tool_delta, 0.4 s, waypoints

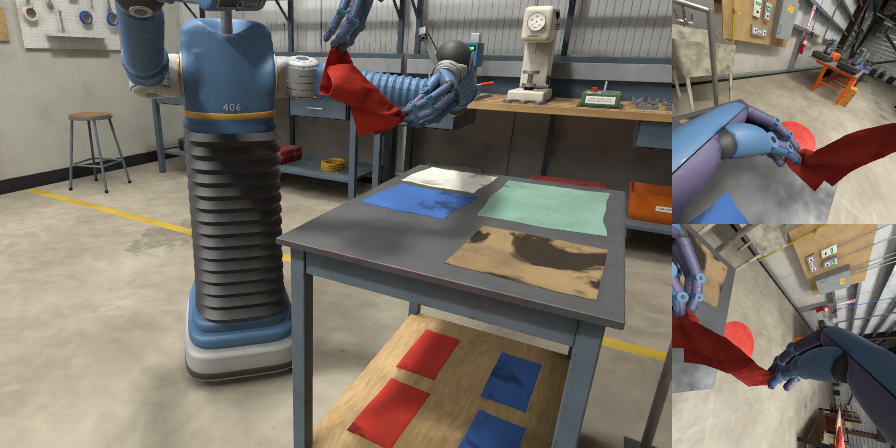R 5 -22 965, -38 90 -22, 38 -6 -92, 0, tips 14 35 143, 24 46 144, 6 46 142, -11 42 137. L 147 109 990, -77 52 -37, -46 -7 88, 0, tips 15 -33 144, 23 -48 142, 6 -47 143, -11 -42 138. Camera 1141, 1 34 94, 100 -2 0

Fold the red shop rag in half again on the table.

R498500497499496499500t502509499i498493497m500497499r500500500 L498503503499502500500t500490499i499504498m500504498r500499500
